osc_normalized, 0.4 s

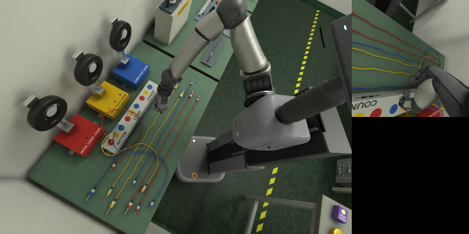R 445 -153 132, 41 -28 -87, -25 88 -40, 14, tips 14 21 90, 14 58 92, 5 37 62, -8 34 56. Base. Camera 474 205 891, -15 -36 -92, -99 -2 17

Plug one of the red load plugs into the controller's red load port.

[-0.354, -0.246, -0.033, -0.134, 0.369, 0.246, 0.67, 0.000, 0.000, 0.000, 0.000, 0.000, 0.000, 0.000, 0.000, 0.000, 0.000, 0.000, 0.000, 0.000, 0.000, 0.000]
